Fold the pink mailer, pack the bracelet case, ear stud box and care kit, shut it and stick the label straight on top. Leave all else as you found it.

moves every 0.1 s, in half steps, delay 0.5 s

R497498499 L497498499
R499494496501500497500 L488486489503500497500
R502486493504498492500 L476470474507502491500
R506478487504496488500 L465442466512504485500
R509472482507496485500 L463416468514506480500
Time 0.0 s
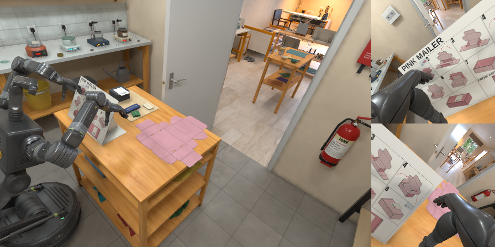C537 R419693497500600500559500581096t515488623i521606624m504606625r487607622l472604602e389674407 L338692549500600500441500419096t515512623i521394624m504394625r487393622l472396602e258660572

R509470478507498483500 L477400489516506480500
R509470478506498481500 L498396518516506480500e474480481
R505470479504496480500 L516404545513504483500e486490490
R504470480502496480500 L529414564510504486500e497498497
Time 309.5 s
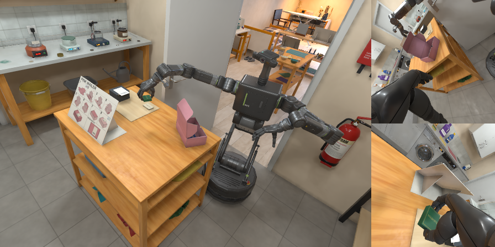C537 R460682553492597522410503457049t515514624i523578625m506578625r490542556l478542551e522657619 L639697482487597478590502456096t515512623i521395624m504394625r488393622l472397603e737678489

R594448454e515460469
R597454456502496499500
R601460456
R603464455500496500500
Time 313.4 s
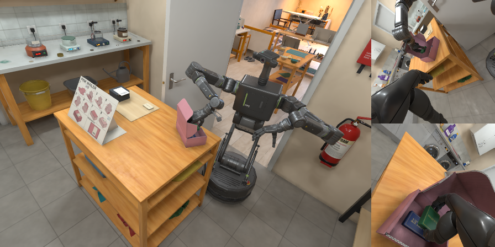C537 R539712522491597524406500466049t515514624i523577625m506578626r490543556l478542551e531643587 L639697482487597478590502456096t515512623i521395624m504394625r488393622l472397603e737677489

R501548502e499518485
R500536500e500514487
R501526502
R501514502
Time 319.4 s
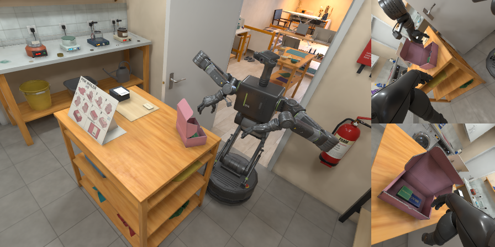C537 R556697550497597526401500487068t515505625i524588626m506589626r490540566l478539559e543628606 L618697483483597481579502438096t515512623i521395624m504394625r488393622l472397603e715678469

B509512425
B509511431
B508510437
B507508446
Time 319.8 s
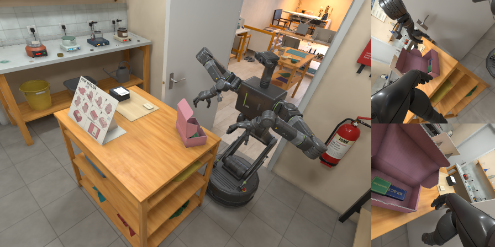C537 R550697568503597526401500510068t515505625i524588626m506589626r490540566l478539559e551628626 L595697489479597485562502422096t515512623i521395624m504394625r488393622l472397603e686678453

B505507455
B504505466
B503504477
B501502490
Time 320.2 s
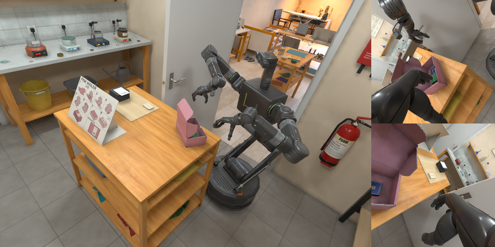C537 R549697585508597525405500531068t515505625i524588626m506589626r490540566l478539559e561628641 L576697498476597490545502411096t515512623i521395624m504394625r488393622l472397603e658678444

hold
hold
hold
hold
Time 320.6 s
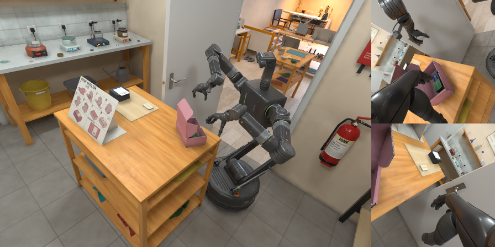C537 R550697594510597524409500541068t515505625i524588626m506589626r490540566l478539559e568628649 L567697505475597493535502406096t515512623i521395624m504394625r488393622l472397603e642678442

hold
R480504503504492499500t500497500i500504500m500503500
R455508505506484498500
R430514505509474497500
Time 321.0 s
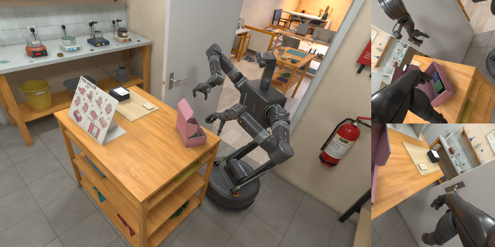C537 R550697595510597524409500541068t515505625i524588626m506589626r490540566l478539559e568628649 L567697505475597493534502406096t515512623i521395624m504394625r488393622l472397603e642678442

R413518507511468496500
R405522508514464497500e486524503
R403520508515464499500e488520502
R403520508515464501500e487520498
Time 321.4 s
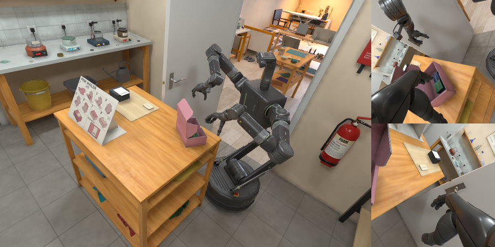C537 R546697595510596526407500537073t515503625i524591626m506591626r490540566l478539559e568629649 L567697505475597493534502406096t515512623i521395624m504394625r488393622l472397603e642678442

R403520508515464501500e485524499
R403522508515462501500e480538503
R403522508515462501500e479544505
R403520508514462504500
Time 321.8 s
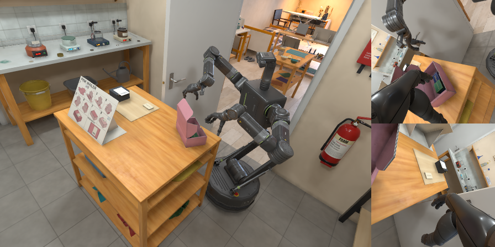C537 R528702596506593536401501515074t515502625i524592626m506592626r490540566l478539559e565634650 L567697505475597493534502406096t515512623i521395624m504394625r488393622l472397603e642678442

R404520510515464505500
R406520510515464505500e484540502
R405522508513462506500e482548504
R405522508513462506500e485540499
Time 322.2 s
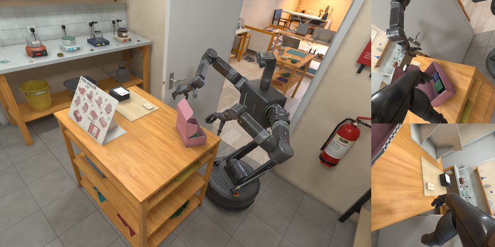C537 R509706598497589546400501491075t515502625i524592626m506592626r490540566l478539559e561641650 L567697505475597493534502406096t515512623i521395624m504394625r488393622l472397603e642678442

R404520510513462508500
R406520510514464510500
R406520510512464511500
R408520509510464511500
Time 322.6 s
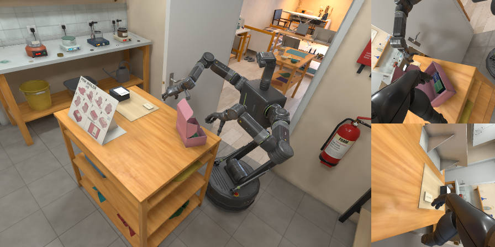C537 R490710599483583553405501467075t515502625i524592626m506592626r490540566l478539559e558648650 L567697505475597493534502406096t515512623i521395624m504394625r488393622l472397603e642678442

R410520508510464509500
R422516506508468510500
R436512505505474509500
R463506504503484508500e494528494
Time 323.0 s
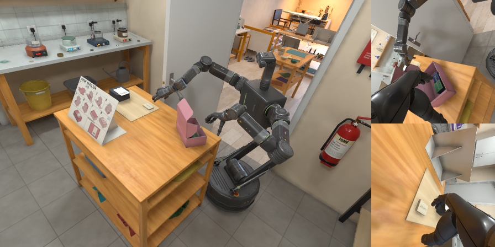C537 R470714601466577554416501446075t515502625i524592626m506592626r490540566l478539559e555654647 L567697505475597493534502406096t515512623i521395624m504394625r488393622l472397603e642678442

R485500501501492504500
hold
hold
hold
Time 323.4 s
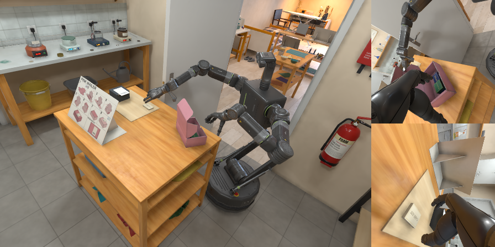C537 R454718602451572550429501430075t515502625i524592626m506592626r490540566l478539559e552661644 L567697505475597493534502406096t515512623i521395624m504394625r488393622l472397603e642678442

hold
R507520508
R510542516
R510556516
R505554509
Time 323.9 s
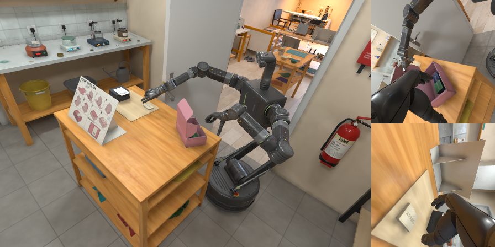C537 R452718602449571549431500427075t515502625i524592626m506592626r490540566l478539559e552663644 L567697505475597493534502406096t515512623i521395624m504394625r488393622l472397603e642677442

R503548503
R503538501
R502520499
hold
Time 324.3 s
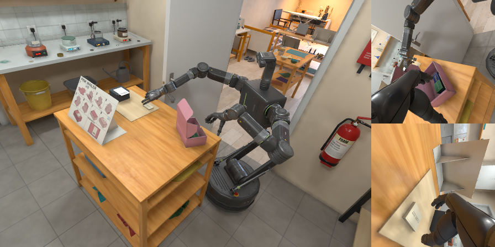C537 R453725604449571549431500427075t515502625i524592626m506592626r490540566l478539559e552666646 L567697505475597493534502406096t515512623i521395624m504394625r488393622l472397603e642677442

hold
R503498501
hold
hold
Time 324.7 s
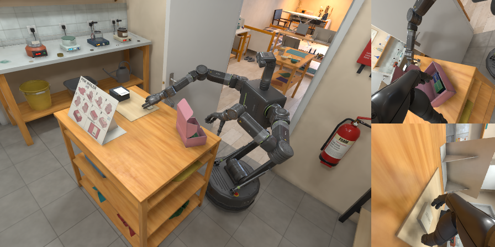C537 R453733605449571549431500427075t515502625i524592626m506592626r490540566l478539559e551671645 L567697505475597493534502406096t515512623i521395624m504394625r488393622l472397603e642677442

Rt500504500i500496500m500495500
hold
Rt500504500i500495500
Rt500504500i500495500m500495500
Rt500504500i500495500m500495500
Rt500504500i500495500m500495500
Rt500504500i500495500m500494500
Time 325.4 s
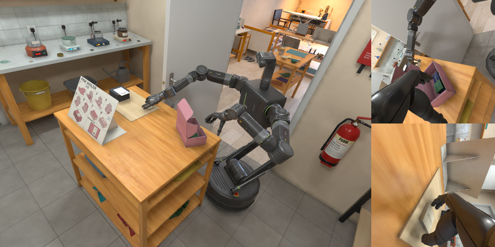C537 R453733605449571549431500427069t515505625i523589625m506588626r490540566l478539559e551671645 L567697505475597493534502406096t515512623i521395624m504394625r488393622l472397603e642677442

Rt500504500i501495500m500494500
Rt500504500i501495500m500494500
Rt500504500i500495500m500494500
Rt500504500i500495500m500494500
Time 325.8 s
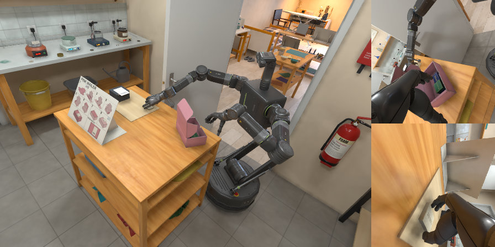C537 R453733605449571549431500427059t515509625i523584625m506582626r490540566l478539559e551671645 L567697505475597493534502406096t515512623i521395624m504394625r488393622l472397603e642677442

Rt500504500i500495500m500494500
Rt500499500i500495500m500499499
Rt500501500i500499500m500498499
Rt501510499i500496499m500495498r500500499l501500499
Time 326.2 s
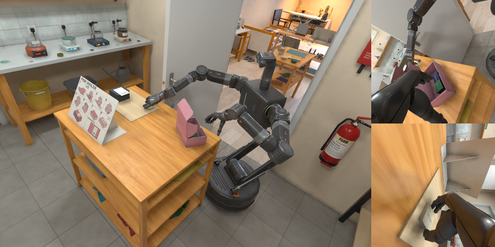C537 R453733605448571549431500427049t515514625i524580625m506575626r490540566l478539559e551671645 L567697505475597493534502406096t515512623i521395624m504394625r488393622l472397603e642677442

Rt502519497i500493499m500491498r500500497l501500497
Rt502522495i499489498m500490497
Rt502519496i499488498r500500497l501500497
Rt503519496i499485498m500494499r500500497l501501498
Rt504517496i499485498m500495499r500500497l500500498
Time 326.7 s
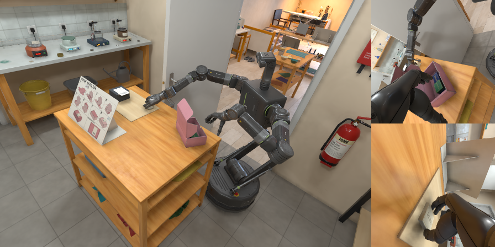C537 R453733605448571549431500427043t515516625i523577625m506570625r490540566l479539559e551671645 L567697505475597493534502406096t515512623i521395624m504394625r488393622l472397603e642677442

Rr500500497l500500498
Rt504519495i498483497m500497499r500500497l500500498
Rl500501498
Rt503515497i499487498m500499500
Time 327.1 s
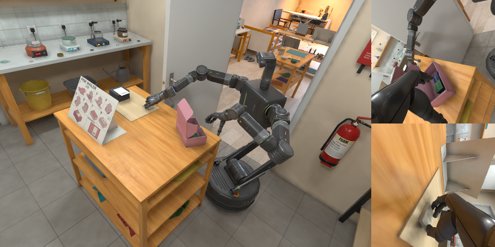C537 R453733605449571549431500428029t513525623i524577625m506560622r490540562l479539555e551671645 L567697505475597493534502406096t515512623i521395624m504394625r488393622l472397603e642677442

Rt501505499i500496499m500501500r500500501l500500501
Rt500499500i500501500m500502500
Rt500498500i500502500m500503500
Rt501498500i500502500m500503500
Rt501497500i500503500m500503501
Rt501493500i500506500m500508501r500500501l500499501
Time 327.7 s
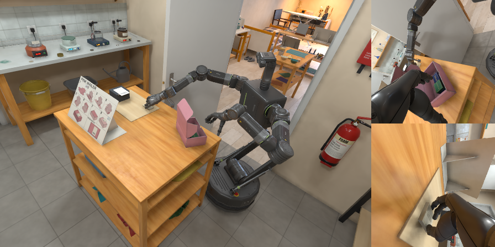C537 R453733605449571549431500428026t512525624i524576626m506555621r491540558l479540552e551671645 L567697505475597493534502406096t515512623i521395624m504394625r488393622l472397603e642677442

Rt503485501i500513500m500520503r500500502l500499502
Rt504478500i500519499m500525503l501499503
Rt504477499i500520498m500523502r500500502l500500502
Rt501491500i500517498r500500502l500500502
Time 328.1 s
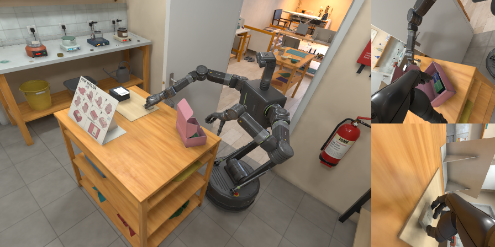C537 R453733605449571549431500428030t512523623i524578626m506559621r491540560l479540554e551671645 L567697505475597493534502406096t515512623i521395624m504394625r488393622l472397603e642677442

Rt500500501i500507499m500506500l500500502
Rt499504501i500494501m500502500r500500502
Ri500489501m500501500r499500502l500500502
Ri500490501
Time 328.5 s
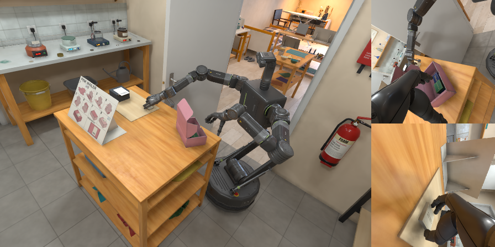C537 R453733605449571549431500428067t515505624i524593625m506581625r491540562l479539556e551671645 L567697505475597493534502406096t515512623i521395624m504394625r488393622l472397603e642677442

Ri500494500r500500502
hold
Ri500498500
R502488499
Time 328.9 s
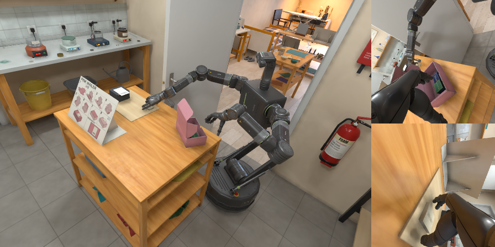C537 R453733605449571549431500427079t515501624i524600625m506591625r491540564l479539558e551671645 L567697505475597493534502406096t515512623i521395624m504394625r488393622l472397603e642677442

R502472499
R503456501
R503448501e503470501
R503448501
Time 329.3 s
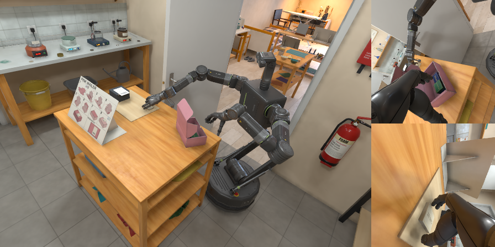C537 R453733605449571549431500427074t515502624i524591625m506591625r490540566l478539559e551671645 L567697505475597493534502406096t515512623i521395624m504394625r488393622l472397603e642677442

R502448499
R502462499
R502478499
hold
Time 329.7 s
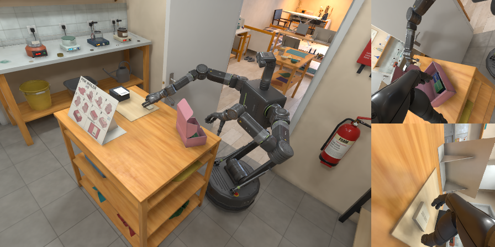C537 R453727605448571549431500427074t515502624i523591625m506591625r490540566l478539559e552667646 L567697505475597493534502406096t515512623i521395624m504394625r488393622l472397603e642677442

hold
R503518501500498500500
R503540501500496500500
R503554501500494500500
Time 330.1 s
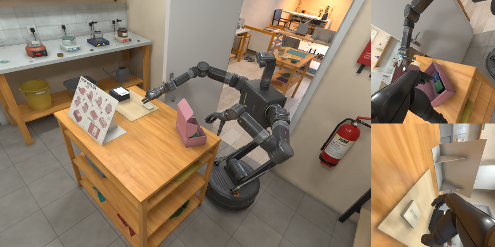C537 R453720605449571549431500427074t515502624i523591625m506591625r490540566l478539559e553664647 L567697505475597493534502406096t515512623i521395624m504394625r488393622l472397603e642677442

R502550499
R503542501
R503532501
R503520501
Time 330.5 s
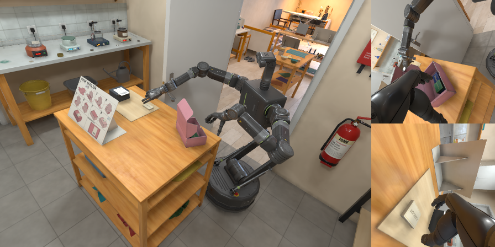C537 R453723605448571548432500427074t515502624i523591625m506591625r490540566l478539559e552665647 L567697505475597493534502406096t515512623i521395624m504394625r488393622l472397603e642677442

hold
hold
hold
Rt500504500i500494500m500495500
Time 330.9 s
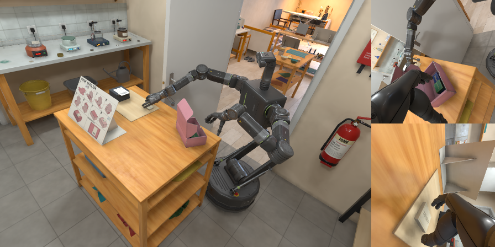C537 R453732605447571547433500425074t515502624i523591625m506591625r490540566l478539559e552670646 L567697505475597493534502406096t515512623i521395624m504394625r488393622l472397603e642677442

hold
Rt500504500i500494500m500495500
Rt500504500i500494500m500495500
Rt500504500i500494500m500495500
Rt500504500i500495500m500495500
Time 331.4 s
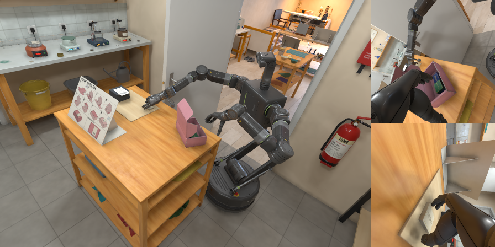C537 R453733605447571547433500425072t515503624i523590625m506590625r490540566l478539559e552671646 L567697505475597493534502406096t515512623i521395624m504394625r488393622l472397603e642677442

Rt500504500i500495500m500495500
Rt500504500i500495500m500495500
Rt500504500i500495500m500495500
Rt500504500i500496500m500495500
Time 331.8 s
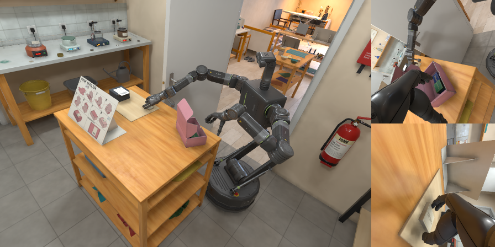C537 R453733605447571547433500425059t515508624i523582625m506583625r490540566l478539559e552671646 L567697505475597493534502406096t515512623i521395624m504394625r488393622l472397603e642677442

Rt500505500i500496500m500495500
Rt500499500i500501500m500496500
Rt500499500m500496500
Rm500496500
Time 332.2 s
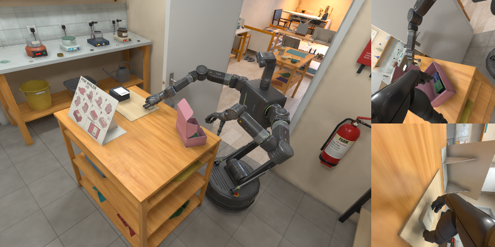C537 R453733605447571547433500425049t515513624i523576625m506577625r490540566l478539559e552671646 L567697505475597493534502406096t515512623i521395624m504394625r488393622l472397603e642677442

Rm500496500
Rm500496500
Rm500496500
Rm500496500
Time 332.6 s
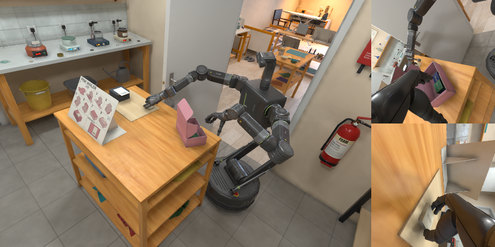C537 R453733605447571547433500425046t515513625i523576625m506571625r490540566l478539559e552671646 L567697505475597493534502406096t515512623i521395624m504394625r488393622l472397603e642677442

Rm500496500
Rm500496500
Rm500495500
Rm500495500
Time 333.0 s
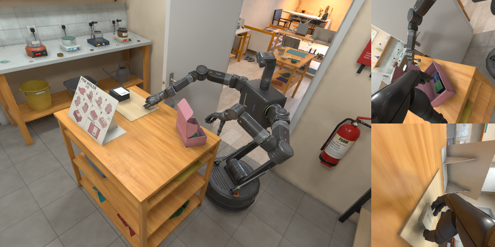C537 R453733605447571547433500425044t515513625i523576625m506566625r490540566l478539559e552671646 L567697505475597493534502406096t515512623i521395624m504394625r488393622l472397603e642677442

Rm500495500
Rm500495500
Rm500495500
Rm500495500
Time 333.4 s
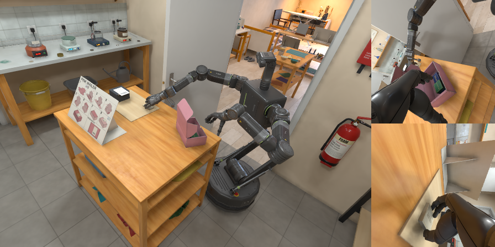C537 R453733605447571547433500425041t515513625i523576625m506561625r490540566l478539559e552671646 L567697505475597493534502406096t515512623i521395624m504394625r488393622l472397603e642677442

Rt501507499i500498500m500499499
Rt501513499i500495500m500498498r500501498l501501498
Rt501513498i500494499m500498498r500500497
Rt501511499i500493499m500497499l501501497
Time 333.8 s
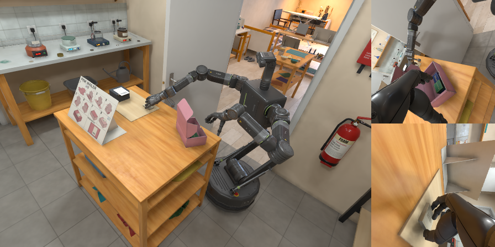C537 R453733605447571547433500425038t515513625i523576625m506554625r490540566l478539559e552671646 L567697505475597493534502406096t515512623i521395624m504394625r488393622l472397603e642677442

Ri500492499r500500497
Rr500500497l500500498
Rt502510499i499491499m500499500r500500497l500500498
Rt502513498i499490498m500498499r500500497l500500498
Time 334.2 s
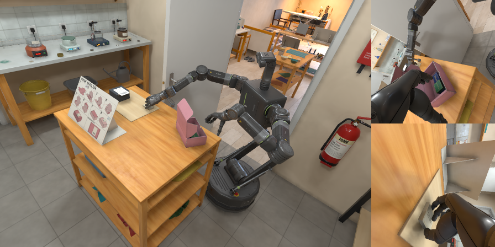C537 R453733605447571547433500425032t515517624i523576625m506551624r490540564l479539558e552671646 L567697505475597493534502406096t515512623i521395624m504394625r488393622l472397603e642677442

Rt502515498i499489499m500497499l500501498
Rt502512498i499491499l500500499
Rt502502500i500497500m500501500r500500501
Rt501495501i500502500m500503501l500499501
Rt501494501i500503500m500504501l500500501
Rt502493501i500504500m500504501
